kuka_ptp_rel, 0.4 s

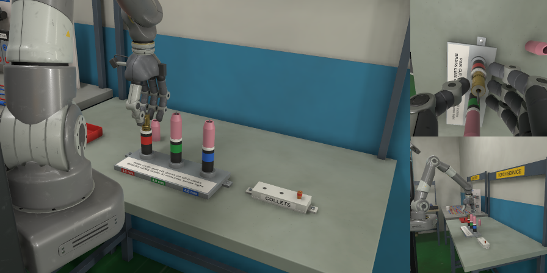R joints -42 15 -17 116 -10 59 -10, 468 210 148, 0 0 -100, 96 29 0, 27, tips 0 -26 176, 30 23 178, 0 24 179, -30 24 178. Torso joints 716. Camera -243 -601 570, 70 58 -41, 65 -76 3

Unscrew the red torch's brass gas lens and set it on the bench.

PTP_REL {A1 -5.39, A2 0.62, A3 -6.16, A4 -0.04, A5 2.14, A6 0.25, A7 42.41}
GRIP(27.2)
